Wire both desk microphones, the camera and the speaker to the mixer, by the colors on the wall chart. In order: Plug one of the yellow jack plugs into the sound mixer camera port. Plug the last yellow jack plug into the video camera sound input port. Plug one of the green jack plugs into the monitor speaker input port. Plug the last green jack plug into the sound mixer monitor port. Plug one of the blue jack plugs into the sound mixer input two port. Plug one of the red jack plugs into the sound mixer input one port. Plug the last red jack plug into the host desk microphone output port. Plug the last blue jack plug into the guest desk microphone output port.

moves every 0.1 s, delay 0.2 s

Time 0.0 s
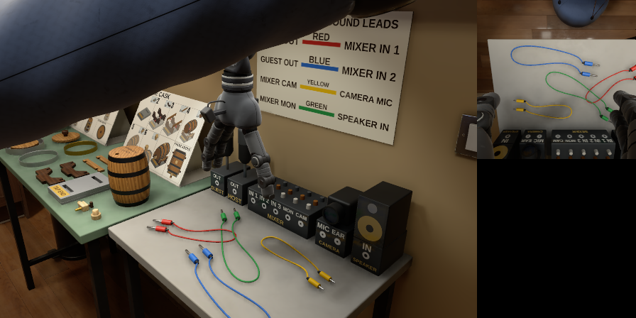C522 R496585434499600500437500578152t500408677i515590678m485590678e520488329

R498499500
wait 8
R500500500t500501500i500499500m500499500
R506506500500503499500t500509500i500491500m500491500e499498498
R514514500499508499500t500512500i500488500m500488500e497492499
R521521501499514499500t500511499i500489499m500489499e496489502
R526525501499520499500t500508499i500490499m500490499e495488505
R527527500498524499500t500506500i500489500m500489500e495488509
R527526500498526498500t500506500i500488500m500488500e495490512
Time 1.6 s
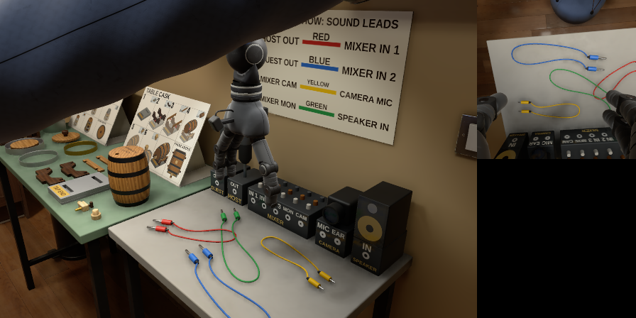C522 R502591434500600498447501584135t500420677i515578678m485578678e518485330

R525524500498527498500t500506500i500488500m500488500e500500512
R524523500498527498500t500507500i500488500m500488500e505513510
R524523500498527499500t500508500i500488500m500488500e508520510
R523523500498527499500t500509500i500488500m500488500e508522510
R523522500497527499500t500509500i500488498m500488498e507520510
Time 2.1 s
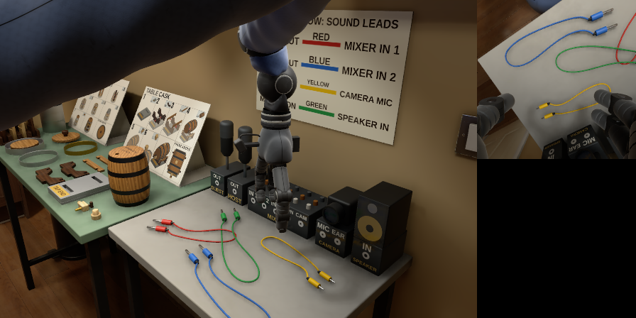C522 R517606434500600493491507599108t500430677i515561678m485561678e517482336

R522523500497527500500t500509500i500488492m500488492
R522523500498527500500t500509500i500488487m500488487
R523524500498527500500t500510500i500488485m500488485
R523527499498527501500t500510498i500489490m500489490
R522530498498526501500t500512490i500490495m500490495e507527508
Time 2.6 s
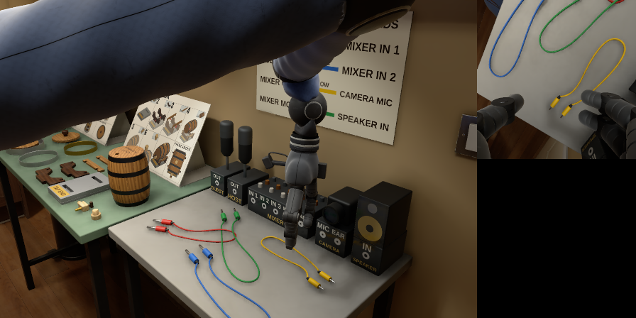C522 R530619433494599489541512591074t500444677i515540670m485540670e521493341

R521532498498524501500t500512485i500491498m500491498
R518532500499520501500t500512485
R513527501500513500500t500510491i500496500m500496500
R508518502500506499500t500508496
R503508501t500506499
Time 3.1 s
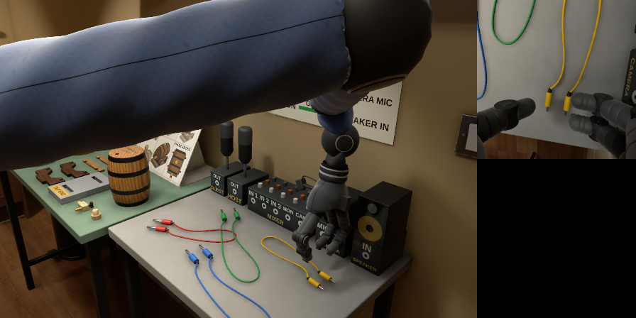C522 R542636433486598489576518563040t500463662i515525660m485525660e525508345

Rt500505500
R498498500t500504500
Rt500503500
hold
hold
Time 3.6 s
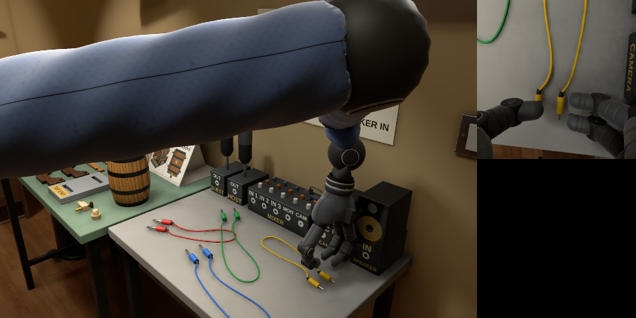C522 R544641433486598490579517559028t500473658i515524660m485524660e526512345

R498498500
R497497501
hold
hold
hold
R498506500i500499500m500499500
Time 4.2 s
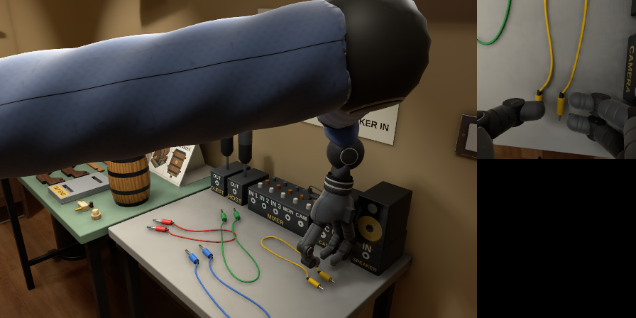C522 R544641433486599490579517559027t500475659i515524660m485524660e526511346

R498513500t500505498i500495498m500495498e501510506
R498516501t500501499i500499499m500499499e501511507
R499514501t500506498i500495498m500495498e501511506
R499510500t500501501i500500501m500500501e501510504
R499506499t500502500i500498500m500498500e501507502
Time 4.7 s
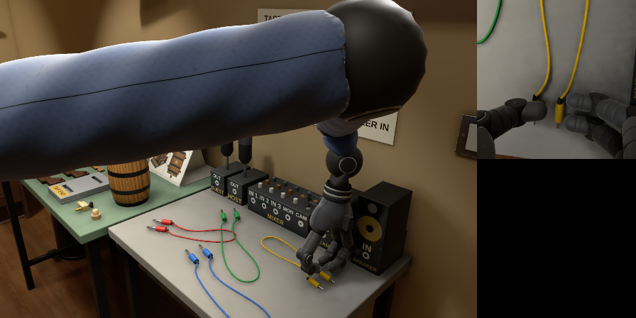C522 R544646434486598490579518559021t500477657i515521659m485521659e526514347

Rt500498501i500501501m500501501e500503504
Rt500499501
Ri500501501m500501501
hold
Ri500501501m500501501
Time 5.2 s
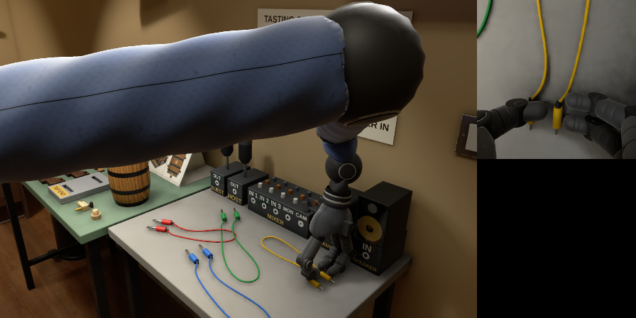C522 R544649434486598490579517559019t500478658i515520659m485520659e526515348

Rt500504500i500497501m500497501
Rt500505500i500496501m500496501
R498500500t500505500i500495500m500495500
Rt500504500i500495500m500495500
Rt500503500i500495500m500495500
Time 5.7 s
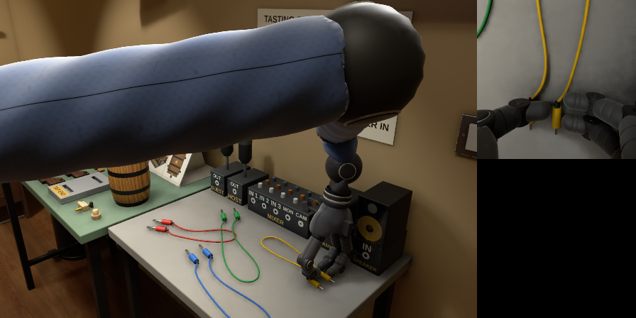C522 R544649434486599490579517559012t500482658i515517660m485517660e526515348

Rt500499500i500495500m500495500
Rt500498500i500495500m500501500
Ri500495500
Ri500495500
Ri500495500
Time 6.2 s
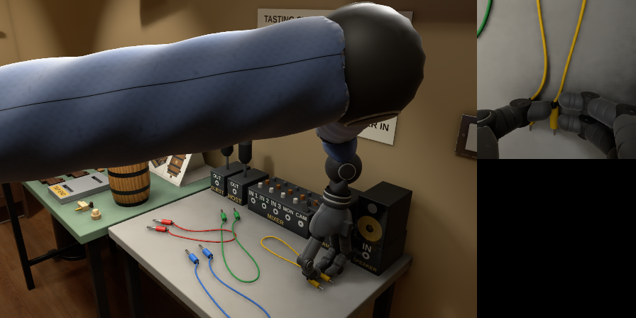C522 R544649434486599490579517559007t500482659i515511660m485513660e526515348

Ri500495500
Rt500502499i500499499
Rt500504498i500498498m500498499
Rt500505498
hold
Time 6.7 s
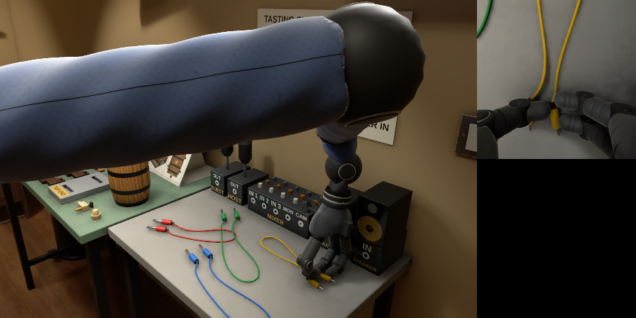C522 R544649434486599490579517559006t500482659i515507661m485514659e526515348

hold
R499495500t500504498i500497498m500497499
R499491500
R499488500t500505498i500496498m500496499
R498486500
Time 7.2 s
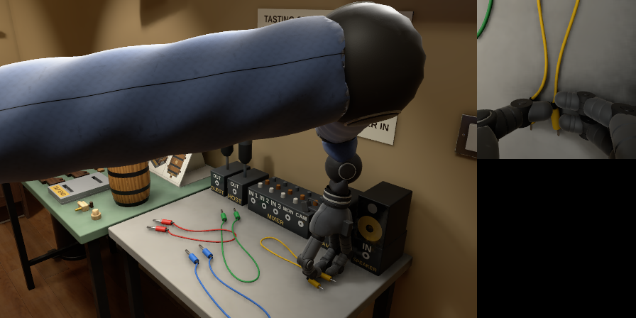C522 R544648434486599490579517559004t500484658i515507660m485514660e526515347

R498482500i500495497m500495498
R498480500t500506497
R498486501
R498494501
hold
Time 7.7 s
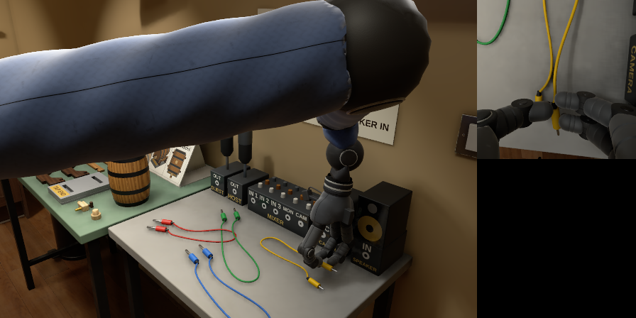C522 R544641433486599490579517559004t500484658i515507660m485514660e526512345

R499498500
R498497501500499500500
R492492504500493500500
R484488509501486499500
R481489515502478497500e495486515
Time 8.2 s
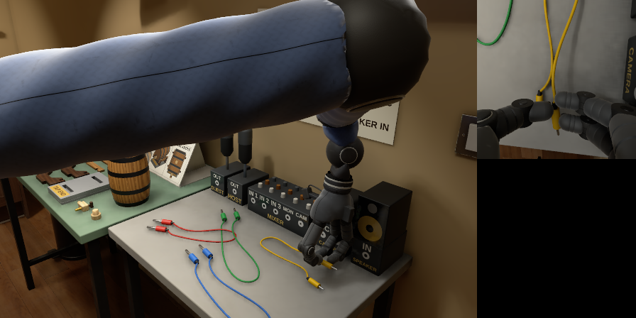C522 R543640434486598490578517560003t500485658i515507660m485514660e525511346

R482493518502472497500e494486520
R484496519502469498500e494488520
R487497519503469498500
R489498519504469498500
R490498518504469499500
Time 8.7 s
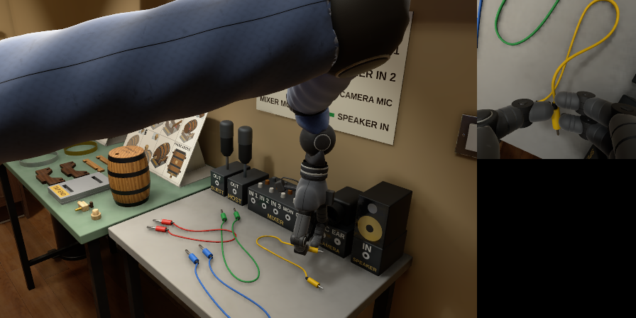C522 R536637442495599489543512589003t500485658i515507660m485514660e523504353

R490498519503469499500e499503509
R489498519503469499500e501508506
R488499519504469500500e500505506
R487499520504470501500e498500508
R486501524504471501500e496498515
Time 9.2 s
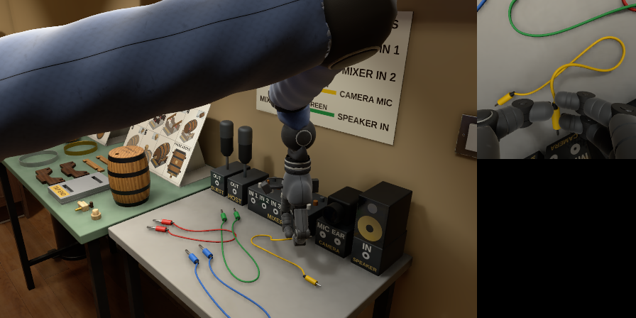C522 R531637453502600495487506599003t500485658i515507660m485514660e522502358

R487503528503473501500e496502519
R495506525502483500500e497507520
R502508518e498510516
R503505509
hold
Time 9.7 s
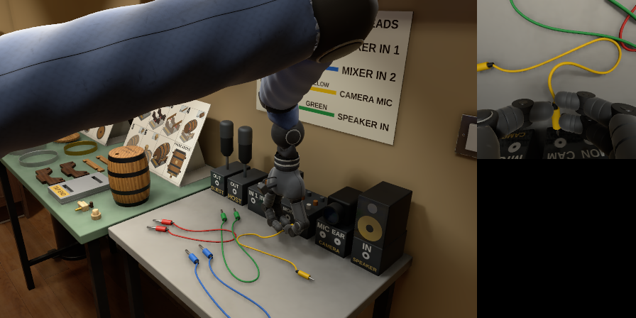C522 R527639465501600500447501585003t500485658i515507660m485514660e520502366

hold
hold
hold
R502499502499499502500
R505500502498498503500
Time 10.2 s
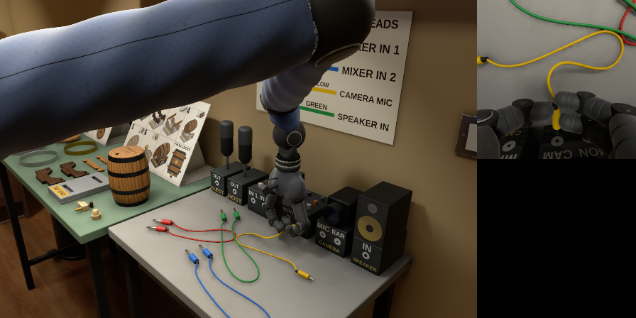C522 R527640467501600501447500585003t500485658i515507660m485514660e519503368

R506500503498498502500
R504499503
R502498504
R502497504
R503497504
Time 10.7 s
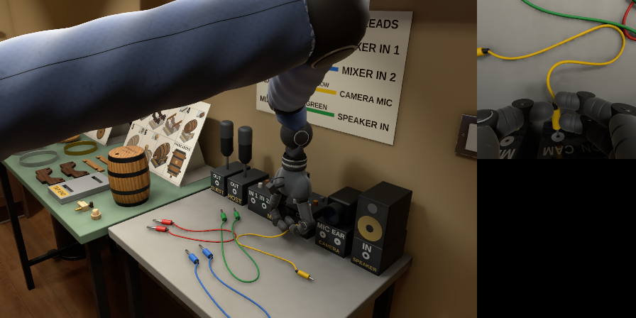C522 R530641468498600498445500584003t500485658i515507660m485514660e519504371

R504498504
R504499504
hold
hold
hold
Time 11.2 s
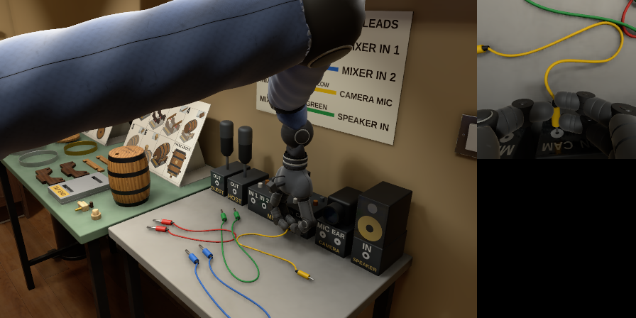C522 R531640469498600499445500584003t500485658i515507660m485514660e519504372

hold
R501499502500500500500t500506497i500494497m500494497
R503499503501498499500t500509495i500492495m500492496e502508500
R504499503503495496500e506513491
R505500503505492494500i500491495m500492496e507511486
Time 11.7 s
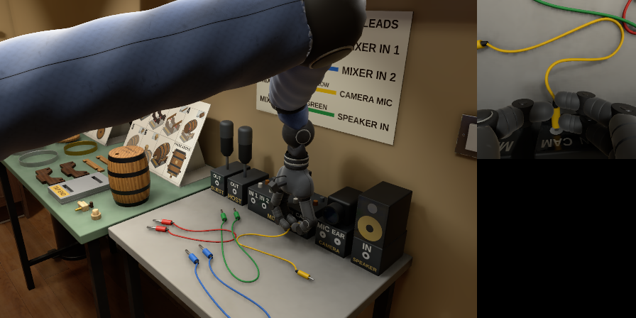C522 R532641470498600499444500583003t500485658i515507661m485513660e519504372

R506499504507490493500t500509495e506505483
R506498505508489494500e505501483
R505498504506493496500
R503498504503497498500
R501499502
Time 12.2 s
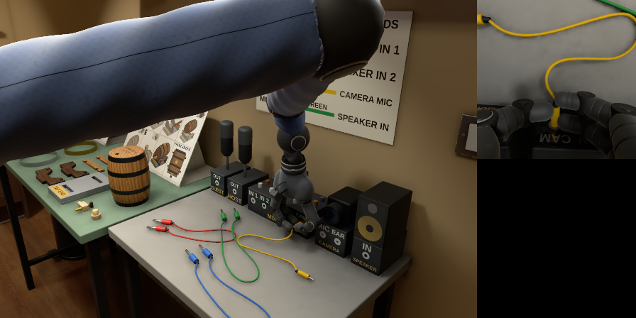C522 R533641470507599510431498572002t500485658i515507660m485512660e521507364

R499499500
R498499499
hold
hold
Rt500508496i500493496m500494497
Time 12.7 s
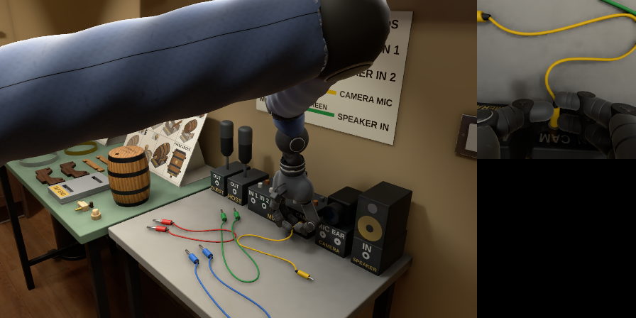C522 R533641470508599512430497572002t500485658i515507660m485512660e522507362

Rt500501498i500502498m500501498
R499499500t500492502i500513500m500509500
Rt500490500i500514499m500511500
Rt500490501i500515500m500510501
Rt500495500i500508500
Rt500499500i500503500
hold
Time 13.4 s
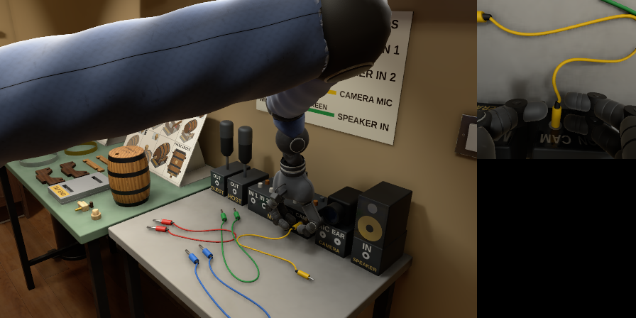C522 R533641470508599512430497572023t500476659i515521660m485522660e522507362

Ri500499500
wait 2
R494487496499501500500
R490476490499504500500
R489475482498514500500e499487490
R490482476497526500500
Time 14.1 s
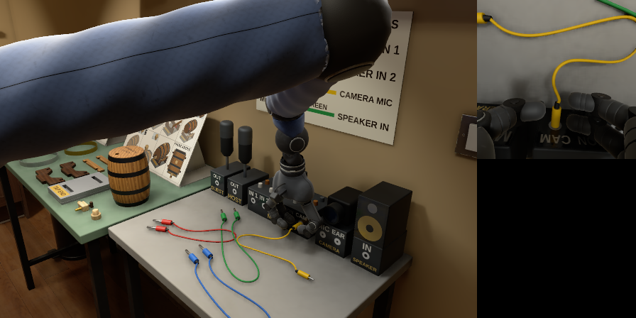C522 R533640470508599511430498572026t500475659i515523660m485524660e522506361

R494490475496532501500
R498496475495533502500
R500499476495533503500e502507499
R501499478496533503500e502506498
R501499478496533503500e503509495
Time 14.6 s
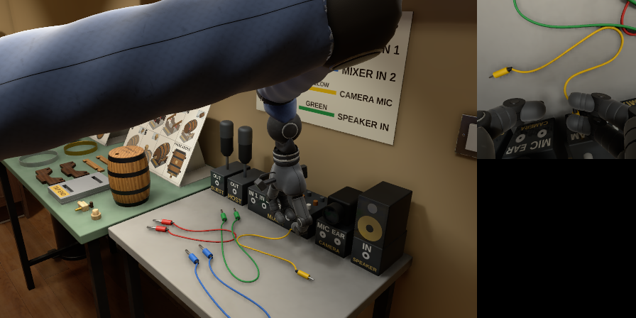C522 R529632458510599502468501595026t500475659i515523660m485524660e522503355

R500499477496532503500e504512493
R500500477497532504500e504511490
R502502477497532504500e502502490
R502507475498533504500e502501487
R501511477499531504500e504508483
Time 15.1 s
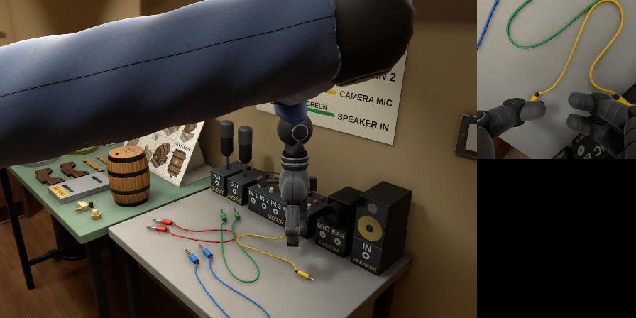C522 R530632445502600492527507596026t500475659i515523660m485524660e524506350

R501516482499522503500e506519484
R500517491499513502500e505520493
R499511498e502510500
R498503500500501500500e501505500
Re500501501
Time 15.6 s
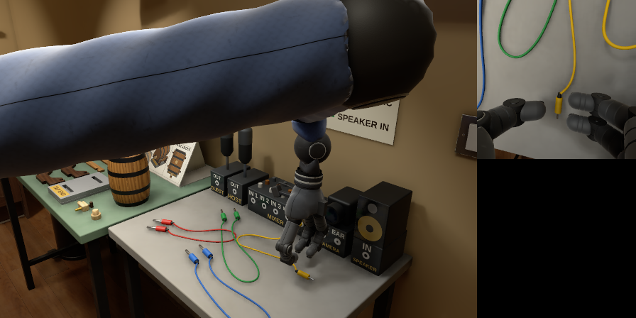C522 R531639435492599491567512574026t500475659i515523660m485524660e526510343

hold
R499498500
R500500500t500503500i500497500m500497500
R500507499t500503498i500498499m500497499
R500515498500499500500t500502500i500498500m500497500
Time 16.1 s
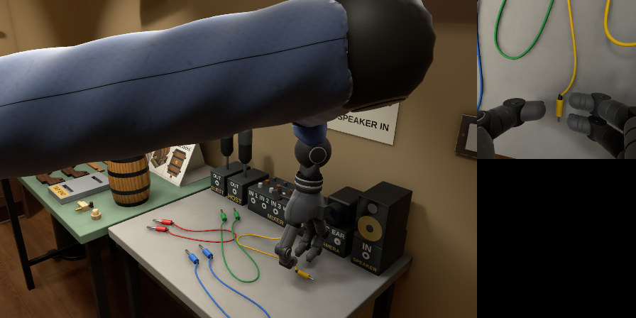C522 R531640435492599491567512573026t500475659i515523660m485524660e526510343

R500517498t500503499i500497499m500497499
R499515499t500500501i500499501m500499501
R499510500t500502499i500498499m500498499
R499505501t500499501i500501501m500501501
Ri500501501
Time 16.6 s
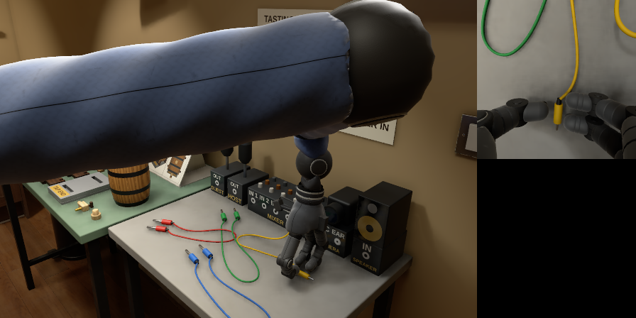C522 R531648434491599491567513573019t500479658i515520659m485520659e526515344

R498500500
Ri500502502
hold
Rt500504500i500498502m500496500
R498499500t500505500i500497501m500495500
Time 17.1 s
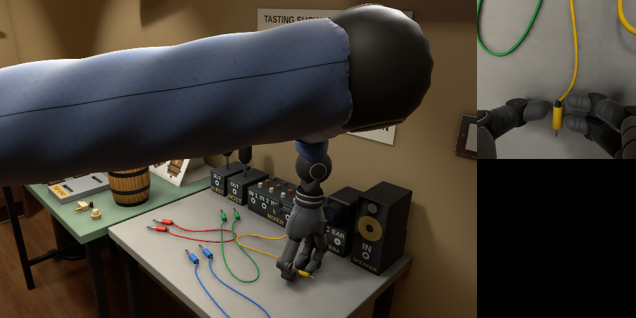C522 R531649435492599491567512573019t500478659i515519659m485520660e526516344

Rt500505500i500497501
Rt500504500i500496501m500495500
Rt500503500i500496501m500495500
Rt500498500i500496501m500495500
Ri500496501m500499500
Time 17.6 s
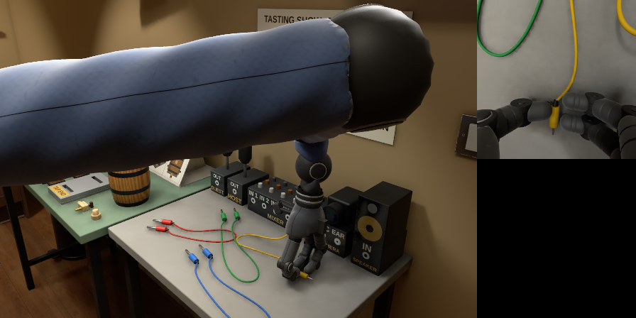C522 R531649435492599491567512573009t500483659i515516659m485515660e526516344

Ri500495501m500501500
Ri500495500
Ri500495500
Ri500495500
Ri500495500
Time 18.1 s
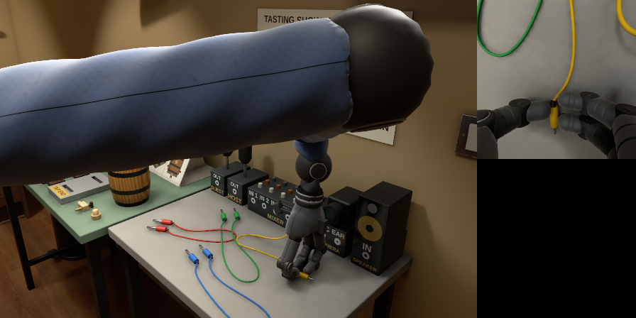C522 R531649435491599491567512573008t500481659i515510660m485513660e526516344

Ri500495500
Rt500503499i500499499m500498499
Rt500505498i500499498m500496498
Rt500505498i500499498
hold
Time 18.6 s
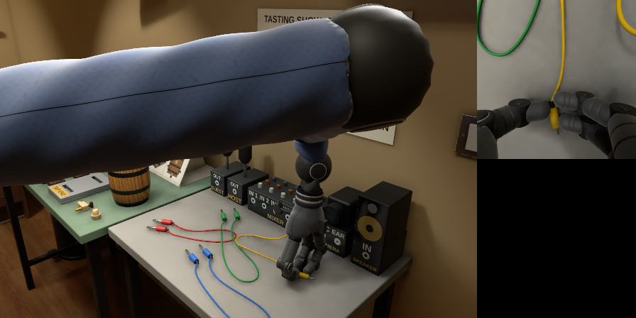C522 R531649435491599491567512573006t500481659i515505660m485514660e526516344

R499498500
R499494500t500504499i500497499
R499491500t500505498i500497498m500496498
R498488500i500496498m500495498
R498487500t500506497
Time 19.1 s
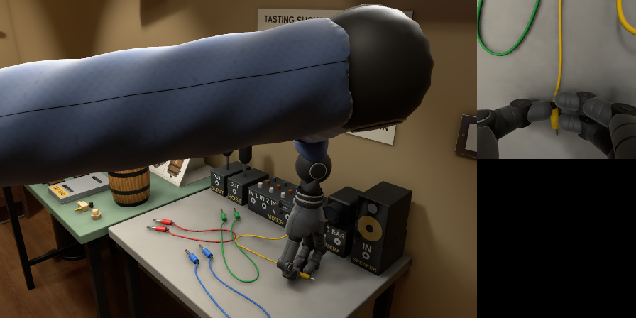C522 R531649435492599491567512574004t500483658i515507660m485513660e526516344

R499483500i500495497
R499480500m500495498e498489500
R498485500
hold
hold
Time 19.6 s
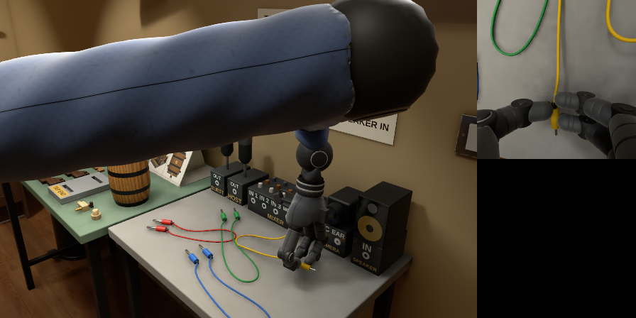C522 R532641434492599491567512574003t500484658i515507660m485512660e526511342

hold
R500490502500492499500
R500482504501484499500
R500480508502476499500
R500484510502470499500e496486508
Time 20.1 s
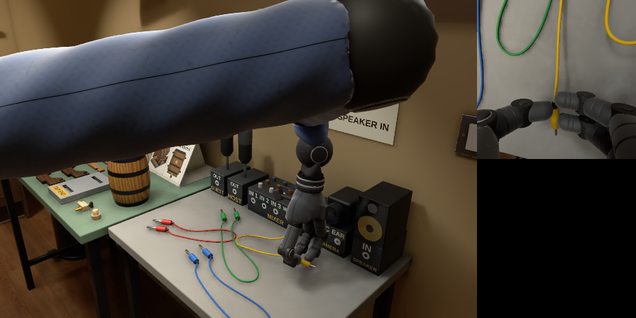C522 R532639435492599491563512576003t500484658i515506660m485512660e525509343

R502489513503467499500e496487511
R502494514503467499500e496489511
R502496515503468499500
R502497515503468500500
R502500515503467500500
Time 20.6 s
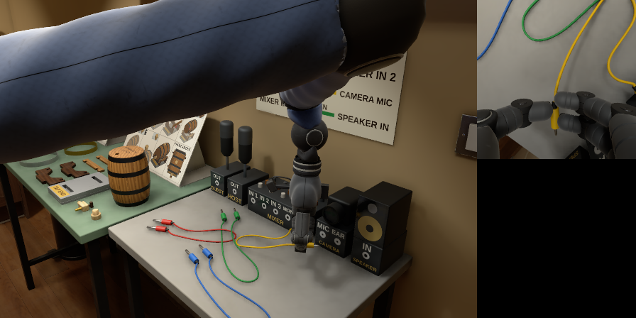C522 R533632440498600493515507599003t500484658i515506660m485512660e523501347

R503502515503467500500e500505509
R506506517503468501500e503516508
R508511517502471501500e502516512
R509515514501482500500
R508514511501493500500
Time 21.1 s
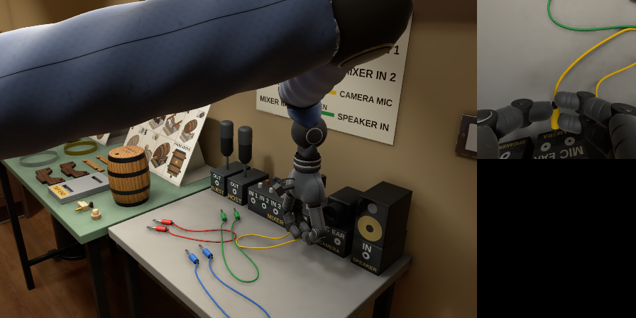C522 R536634449500600498457501590003t500484658i515506660m485512660e523502351

R504509506
hold
hold
hold
hold
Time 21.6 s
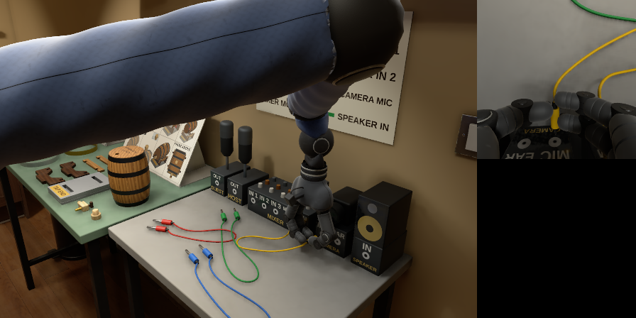C522 R539640454499600499442500582003t500484658i515507660m485512660e523506356

R501499501501499498500
R503500502502497496500
R504499503
R503498504
R503498504
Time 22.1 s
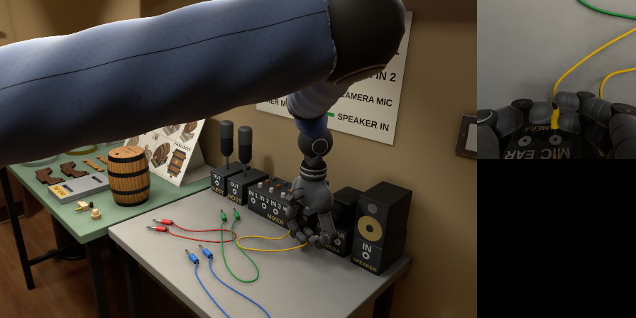C522 R540640454502600501441500581003t500484658i515507660m485512660e523506355

R502499504
R502499504
R502498503
hold
hold
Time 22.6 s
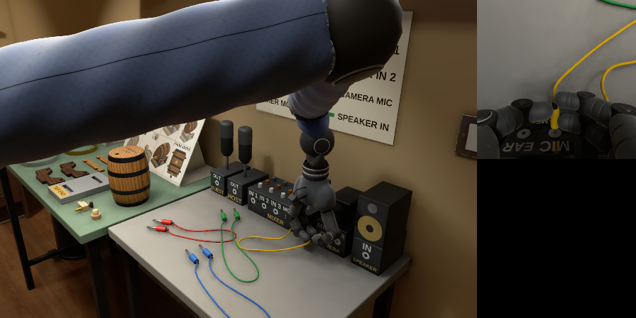C522 R543640456502600501440500580003t500484658i515507661m485512660e523506357

R500499501
hold
Rt500507497i500494496m500494497
R500498502500499499500t500509495i500491495m500491495
R502499503501498499500
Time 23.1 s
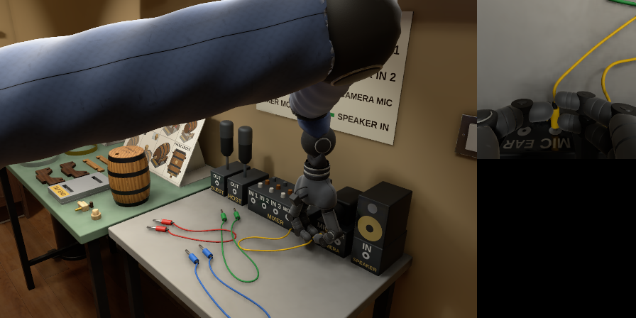C522 R543640456502600501440500580003t500484658i515507661m485512661e523507357

R503499504503496498500t500509495
R504499504504494496500
R505498504505493495500t500510495
R506498505506493495500e502499490
R504498504504495496500i500491495e501499494
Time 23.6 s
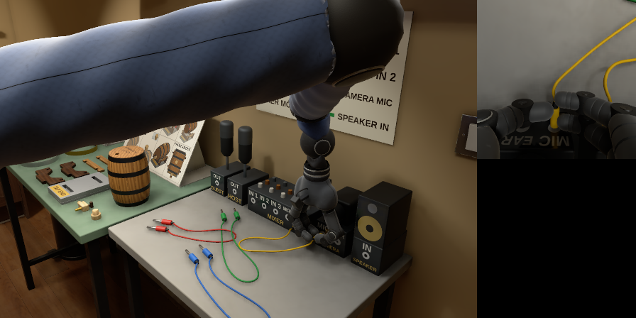C522 R544641457505600505436500577002t500485658i515507661m485512660e523507355

R502497503
R500498502
R498498500m500491496
R497498499
hold
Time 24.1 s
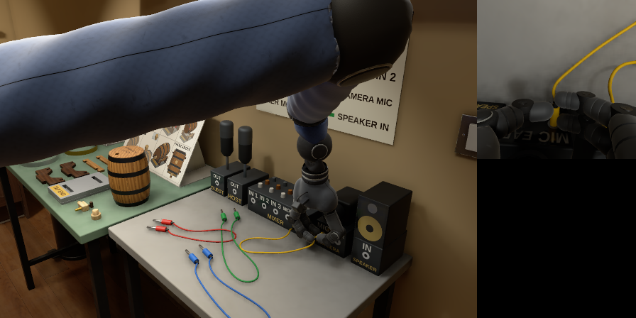C522 R545641457510599510431499572002t500485658i515507661m485511660e524506352

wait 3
Rt500509495i500492495m500493496
Rt500502497i500502497m500501497
Rt500494500i500513499m500510499
Rt500490501i500516499m500511499
Rt500490501i500514500m500511501
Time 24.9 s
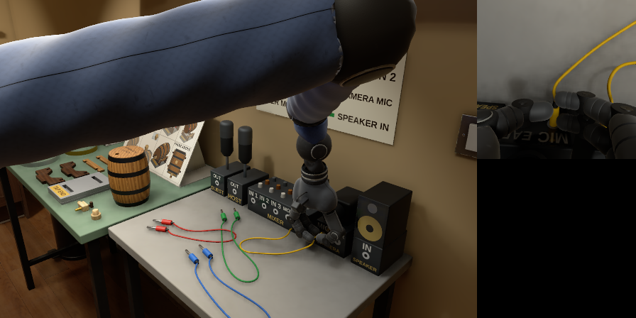C522 R545641457510599510431499572003t500484659i515508661m485511660e524505351

Rt500495500i500507500
hold
hold
hold
hold
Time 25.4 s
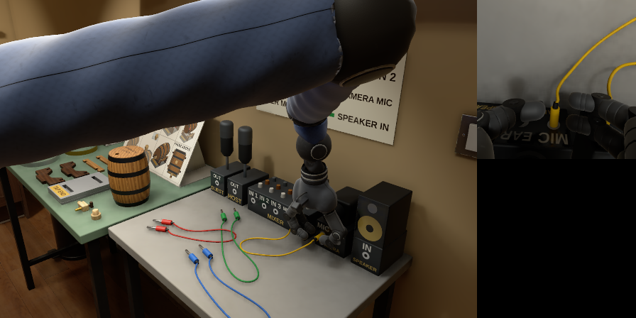C522 R545641457510599510431499572027t500475659i515524660m485524660e524505351

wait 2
R494487495500499500500
R487476493
R476476502500495502500
R466484515500490503500e496492512
R461492527499486504500e495495524
R461496532499484505500e495500530
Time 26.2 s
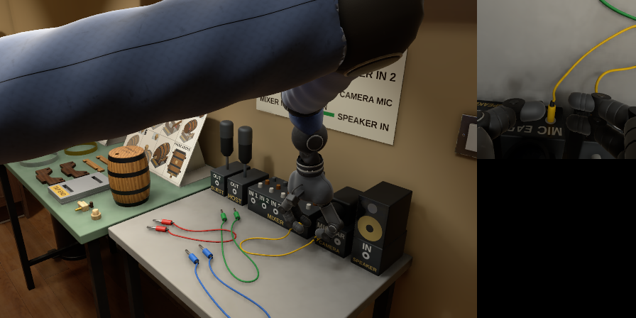C522 R540634456509599511428498570027t500475659i515524660m485524660e523502348

R463498533499484506500e494502533
R466499532499484506500e493502534
R466499532499483505500
R466499532499483505500
R465499533498483505500
